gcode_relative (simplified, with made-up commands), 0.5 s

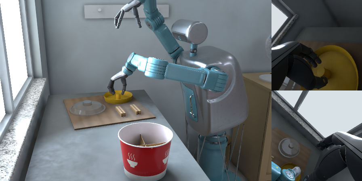R 507 -45 429, 0 0 -100, 100 0 0, 96, tips 15 -12 123, 21 106 124, 4 106 125. L 562 -102 51, 0 0 -100, -91 41 0, 36, tips 15 -22 124, 24 -73 125, 7 -73 125. Base. Camera 774 1476 574, -19 -93 -31, -98 20 0

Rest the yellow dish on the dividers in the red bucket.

T2 G91 G1 X0.0 Y0.3 Z-14.2 A0.0 B0.0 C0.0 S33.8
T2 M100 (thumb) -0.7 3.7 0.0
T2 M100 (index) 0.0 0.4 0.0
